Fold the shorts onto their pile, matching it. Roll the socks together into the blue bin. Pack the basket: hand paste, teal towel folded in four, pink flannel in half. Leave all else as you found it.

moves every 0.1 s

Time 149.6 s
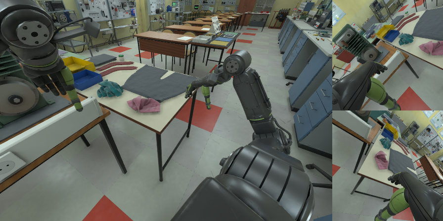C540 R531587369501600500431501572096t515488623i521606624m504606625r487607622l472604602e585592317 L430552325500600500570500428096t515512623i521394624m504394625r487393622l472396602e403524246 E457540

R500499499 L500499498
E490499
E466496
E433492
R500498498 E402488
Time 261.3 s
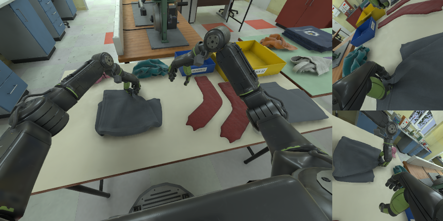C552 R510595366499600500411499546049t514515624i521579625m504579625r487579622l472582609e578587312 L450623376490599492418487444005t516458621i521440623m504437624r487437622l472436610e416569296 E488552

Lt503481491i500510496m500506498r500502500l500502500
Lt503479490i499513496m500506498r500502500l500502500
Lt504476487i499515495m500507498
L499501498t504475486i499516494m500507498r500502500l500502500
Li500517494m501508498r500503500l500503500
Lt504475486
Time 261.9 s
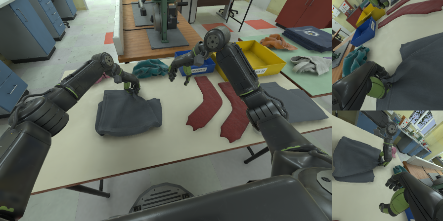C552 R510595366499600500411499546049t514515624i521579625m504579625r487579622l472582609e578587312 L450623376490599492418487444000t516456620i521440624m504441623r487440622l472439610e416570296 E488552

Lt504473485i499519493m501508497r500503499
Lm500508497l500502500
Lt504472484i498520492m500509496r500502500
Lr500502500
hold
Ll500501500
hold
Lt506472484i500521492
hold
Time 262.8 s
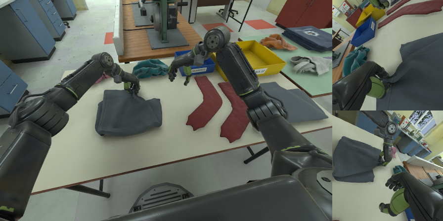C552 R510595366499600500411499546049t514515624i521579625m504579625r487579622l472582609e578587312 L450623376490599492418487444000t514455620i519440624m504442624r487444622l472443610e416570296 E488552

hold
Lt506471484m501510496r500502500
Li504522491
Ll500501500
Lt505471483
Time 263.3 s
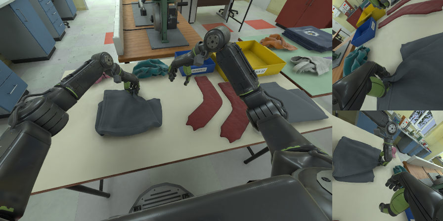C552 R510595366499600500411499546049t514515624i521579625m504579625r487579622l472582609e578587312 L450623376490599493418487444000t516454621i525440625m504442624r487445622l472443610e416569296 E488552

Li496523490m501511495r501501500l501502500
hold
Li493520491r500502500
Lt505472484i490515493m500512495
hold
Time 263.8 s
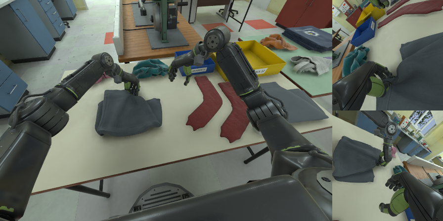C552 R510595366499600500411499546049t514515624i521579625m504579625r487579622l472582609e578587312 L450623376490599492418487444000t514452620i527444625m504441625r487446622l473445610e416570296 E488552

Li491516493
Lt507473483i494520491m501514494r500501499l500501500
Lt507473483
Lr500501500
hold
L499497499i496521490
L497491498501499499500
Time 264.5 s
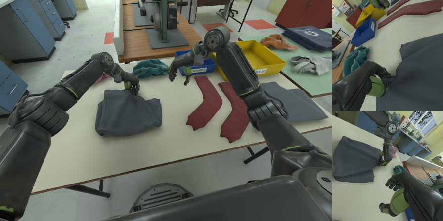C552 R510595366499600500411499546049t514515624i521579625m504579625r487579622l472582609e578587312 L450623376490599492418487444000t512451620i524443625m504440626r487447622l473446609e416569296 E488552

L495484498503498497500
L493478497504497496500
L492475496504497496500
L491474496503498496500
L490476496503498496500
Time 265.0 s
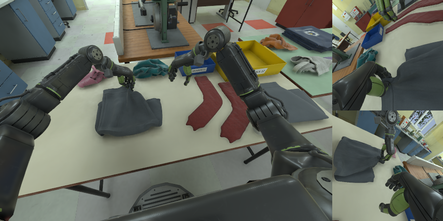C552 R510595365499600500411499546049t514515624i521579625m504579625r487579622l472582609e578587312 L447611375497600498420496440000t512451620i525443625m504440626r487448622l473446609e406568292 E488552

L488477495503498496500
L486479494503497496500
L484479494503498496500
L483480493503498496500
L481481492503498496500e482494489
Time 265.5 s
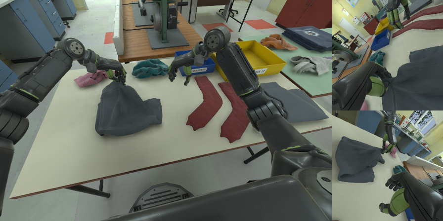C552 R510595365499600500411499546049t514515624i521579625m504579625r487579622l472582609e578587312 L439600372504600504423506436000t512451620i525443625m504440626r487448622l473446609e397566286 E488552

L479482492503498497500
L478483491503498497500
L477485491502498497500
L476487491502498497500
L477488491502498497500
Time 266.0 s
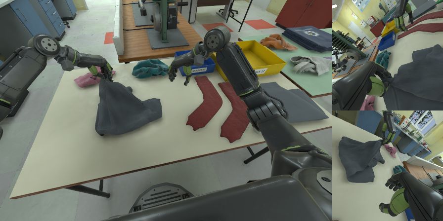C552 R510595366500600500411499546049t514515624i521579625m504579625r487579622l472582609e578587312 L427593368509599510426513434000t512451620i525443625m504440626r487448622l473446609e387565278 E488552

L478491490502498497500
L481492491502499498500
L489495495
hold
L501499500500500500500
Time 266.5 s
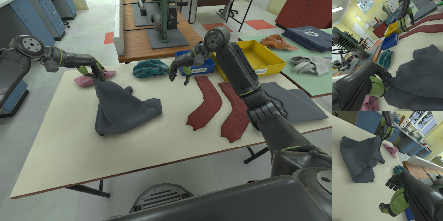C552 R510595366500600500411500546049t514515624i521579625m504579625r487579622l472582609e578587312 L421590365512599512428517433000t512451620i525443625m504440626r487448622l473446609e383565274 E488552

L501499499
hold
hold
hold
R487501503500497500500 L497499498500501500500
R473502506499494500500 L493498496500503500500
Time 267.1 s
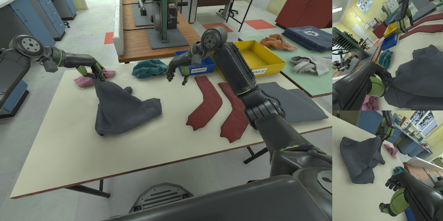C552 R507596367499600500410500543049t514514624i521579625m504579625r487579622l472582609e576587313 L420590365512599512427517434000t512451620i525443625m504440626r487448622l473446609e383565273 E488552

R464503507500492500500 L490499495500505500500
R461503507500492500500 L490499494500505499500
R460503508500492500500 L490498494500505500500
R459503509501491500500 L490498494500506500500
R457504509501490500500 L490498494500506500500
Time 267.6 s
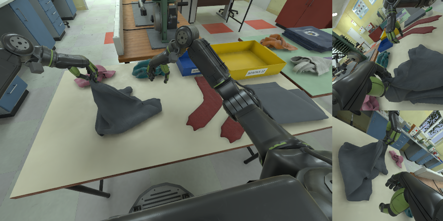C552 R485598371500600499404501528049t514514624i521579625m504579625r487579622l472582609e558583319 L414590362514598510421517442000t512451620i525443625m504440626r487448622l473446609e383565273 E488552

R456504509501490500500 L490498494500505500500
R457504508500491500500 L489498494500505500500
R457504508500491501500 L489498494500506500500
R459504508501492501500 L490498494500506500500
R463504508501492500500 L492498494499505500500
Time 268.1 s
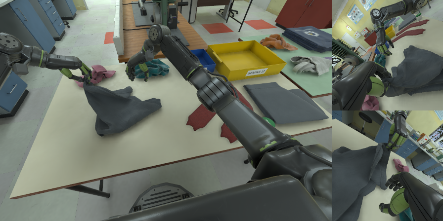C552 R462602376501600499401501511049t514514624i521579625m504579625r487579622l472582609e535573322 L408590359515598509415518450000t512451620i525443625m504440626r487448622l473446609e383564273 E488552

R473502505501494500500 L495498495499503500500
R482501503501496501500 L497498497500502500500
R487501503500497501500 L498498498500502500500
R487500502500497500500 L498498498500502501500
R491500500
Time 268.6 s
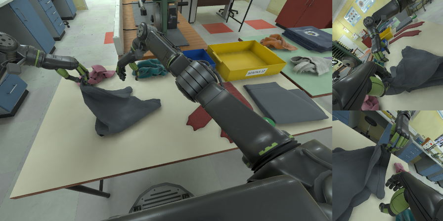C552 R451602378501600499400501503049t514514624i521579625m504579625r487579622l472582609e517558319 L406590358515599508413517454000t512451620i525443625m504440626r487448622l473446609e383564274 E488552

L499499498500501500500
hold
hold
hold
R502499498
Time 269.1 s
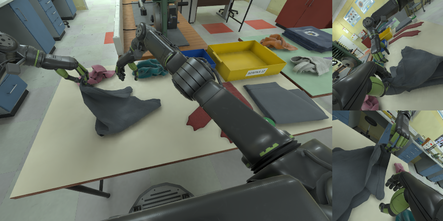C552 R451603379501600499400501503049t514514624i521579625m504579625r487579622l472582609e515555318 L406590358516598508413517454000t512451620i525443625m504440626r487448622l473446609e384563274 E488552

L501498498
L502498498
L503498498
hold
L501498499
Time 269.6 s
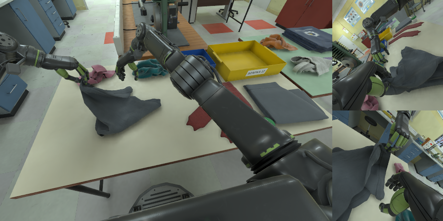C552 R451603379501600499400501504049t514514624i521579625m504579625r487579622l472582609e513553317 L406590358516598508413517454000t512451620i525443625m504440626r487448622l473446609e383564274 E488552

Re503503501
hold
hold
R498505497500503501500
R495512497501507502500e518527507
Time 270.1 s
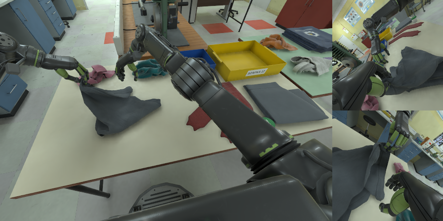C552 R450604379500600500400500507049t514514624i521579625m504579625r487579622l472582609e514555318 L406590358516598508413517454000t512451620i525443625m504440626r487448622l473446609e383563274 E488552

R494518497501510503500e523532508
R494521496500510503500e516523503
R494519498500510504500e510517501
R495520498501509503500e509515500
R497521498501507502500e505512499
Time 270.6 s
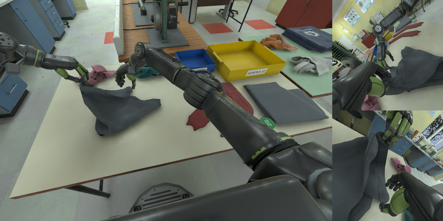C552 R446616378495600501403495524050t514514624i521579625m504579625r487579622l472582609e524568320 L406590358516598508413517454000t512451620i525443625m504440626r487448622l473446609e383563274 E488552

R498520499500505502500e500507498
R499519500500504502500e498505498
R500517500501503501500e498504498
R501509499
hold
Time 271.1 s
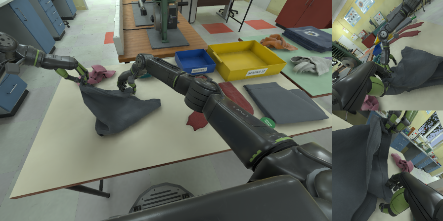C552 R445624379493600502405493529050t514514624i521579625m504579625r487579622l472582609e524571319 L406590358516598508413517454000t512451620i525443625m504440626r487448622l473446609e383563274 E488552

hold
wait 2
R502498498
R503497497
hold
hold
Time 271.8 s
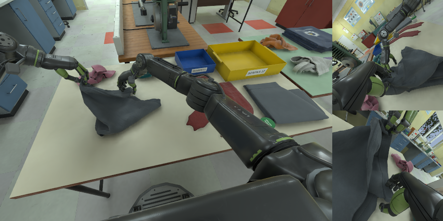C552 R445624378493600502405493529050t514514624i521579625m504579625r487579622l472582609e526571320 L406590358516598508413517454000t512451620i525443625m504440626r487448622l473446609e383563274 E488552

hold
R501499499
R501500499
R501501499
R501502498
R501502498
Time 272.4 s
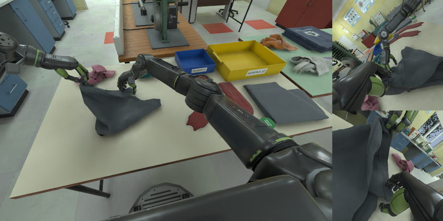C552 R445625378493600502405493529050t514514624i521579625m504579625r487579622l472582609e525572319 L406590358516598508413517454000t512451620i525443625m504440626r487448622l473446609e383563274 E488552

R502501499
R502501499
R501501499
R501501498
R501502498
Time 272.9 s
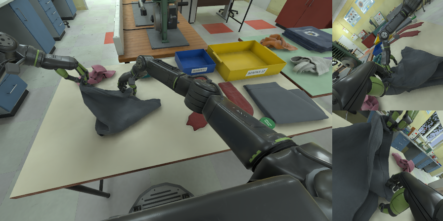C552 R445626379493600502405493529050t514514624i521579625m504579625r487579622l472582609e524572319 L406590358516598508413517454000t512451620i525443625m504440626r487448622l473446609e383563274 E488552

Rt501500500
hold
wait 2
Rt501503500i500497500m500497500r500498500l500498500
Rt501504500i500498500m500499500r500494500l500494500
Rt501510499i499496499m500498499l500494500
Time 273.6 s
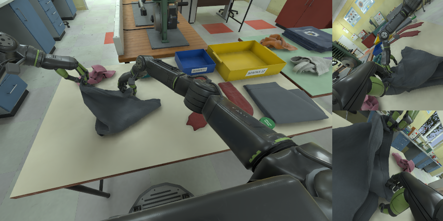C552 R445626379494600502405493529048t514514624i521577625m504578625r487577622l472580609e524572319 L406590358516598508413517454000t512451620i525443625m504440626r487448622l473446609e383563274 E488552

Rt502516498i499494499m500497499l500495500
Rt501514498r500498500l500497500
R501501499500500501500t501510499i500494500m500496500r500497500l500497500
Rt500507499i500494500m500495500r500496500l500496500
Rt500503500i500496500r500496500l500496500
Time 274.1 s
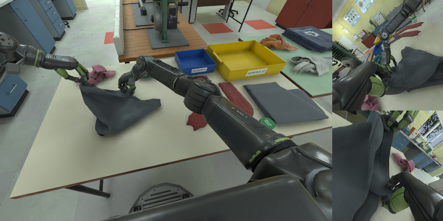C552 R445627379493600502405493529027t516530623i521570625m504573625r487571622l472573609e524572319 L406590358516598508413517454000t512451620i525443625m504440626r487448622l473446609e383563274 E488552

R502501498t500500501m500496500r500495500l500495500
Rt500497501r500496500l500496500
Rr500496500l500497500
R502502499t499496501l500497500
Rt499495501
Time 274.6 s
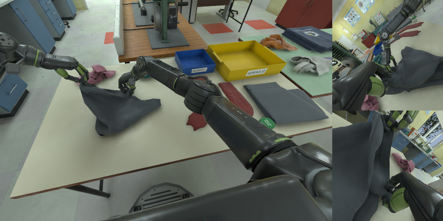C552 R445627379493600502405492529023t516531623i521568624m504570625r487565622l472568609e524572319 L406590358516598508413517454000t512451620i525443625m504440626r487448622l473446609e383563274 E488552

Ri500500501
hold
Rt499494502m500500501r500501500l500501500
Rm500499501r500504500l500505500
Rt500499501i500498500r500499500l501500500
Rt500504499i500495499m500498499l500498500
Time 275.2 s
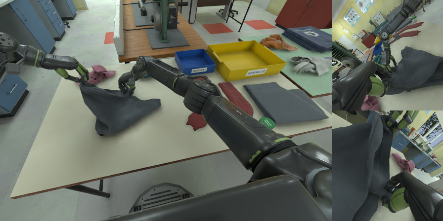C552 R445626379493600502405492529023t516530623i520568625m504569625r487567622l472569610e524572319 L406590358516598508413517454000t512451620i525443625m504440626r487448622l473446609e383563274 E488552

Rt500510498i500492499m500497499r500496500
R502502498t500511497i500493498m500496499l500497500
Ri500494499r500498500
Rt500506499i500495499m500497500r500498500l500498500
Rr500498500
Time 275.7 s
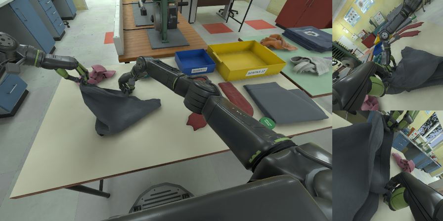C552 R445627379492600502405492529008t516540621i520562624m504565624r487563622l472564610e524572319 L406590358516598508413517454000t512451620i525443625m504440626r487448622l473446609e383563274 E488552

R503502499i500495499m500498500r500498500l500498500
Rt500504499i500494499m500497500r500497500l500497500
hold
Rr500498500
Rt500505498i500494498m500498499r500498500l500498500
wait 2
Rt500505499m500498500
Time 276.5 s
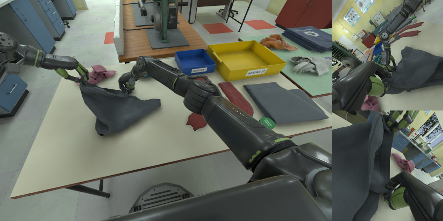C552 R445627379492600502405492529004t516542622i521560625m504561624r487558622l472559610e524572319 L406590358516598508413517454000t512451620i525443625m504440626r487448622l473446609e383563274 E488552

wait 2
Ri500493498r500499500
Rt500505498l500499500
R503501498
R505493498500501499500 L503496499
R509483497m500498499 L506492499
R511474497500501499500e519489508 L507489499
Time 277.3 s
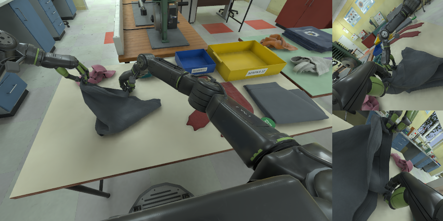C552 R447622378493600502405493530003t516542622i521560625m504561624r487557622l472558609e528572320 L407588358516598508413517454000t512451620i525443625m504440626r487448622l473446609e384563274 E488552

R512470497499502499500t500506498e518486507 L508488499e500492500
R513469496m500498500e517486507 L508488499e500492500
R514468496500502500500 L507489499501499500500e500496501
R515468496501501500500 L507489498502499501500
R516468496503500501500r500499500 L507489498503500502500
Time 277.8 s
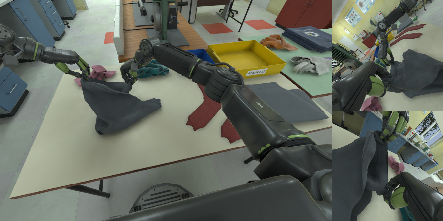C552 R454606377494600503406493533003t516542622i521560625m504560624r487557622l472558609e539565324 L411583358514598510413517454000t512451620i525443625m504440626r487447622l473446609e382561273 E488552

R518467495504499501500i499493498 L507489498503500503500
R520467495504499501500 L507489498503500503500
R520469494504499501500 L507489497503500503500
R520470494504499501500t500507498l501499500 L506490497503500503500
R520470494504499500500 L506490498503500502500
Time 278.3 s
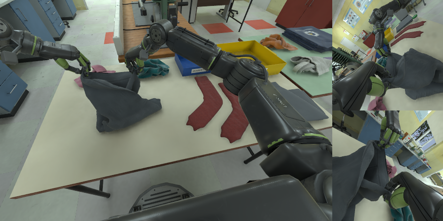C552 R464590375492599512405489531003t516542622i521560625m504560624r487556622l472558610e553560326 L413578357509598515412515455000t512451620i525443625m504440626r487447622l473446609e381559272 E488552

R521471495503499500500 L506491498503500502500
R521473495503499501500i500492498m500498499r500499500e519489499 L505491497503500503500
R521474495503499501500e520488498 L504492497503500503500
R520477494503499501500t500507497l500499500 L504493497503500502500
R519479494503499501500t500508497 L504494498502500502500
